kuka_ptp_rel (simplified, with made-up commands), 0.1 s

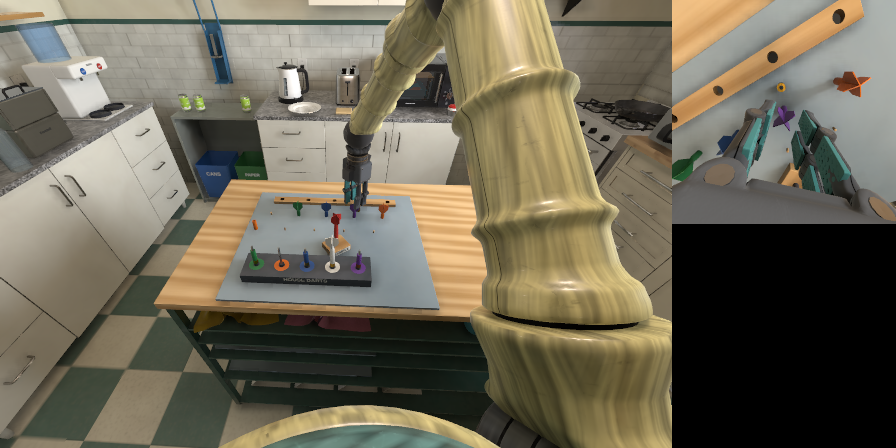R joints 134 13 -5 91 -8 -42 64, 802 -383 87, -1 0 -100, -94 -33 1, 34. Torso joints 678. Base. Head -23 41. Camera 128 -33 635, 70 -29 -66, -38 -92 0

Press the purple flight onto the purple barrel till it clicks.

PTP_REL {A1 -0.59, A2 -0.03, A3 0.04, A4 -0.05, A5 0.07, A6 0.53, A7 -0.01}
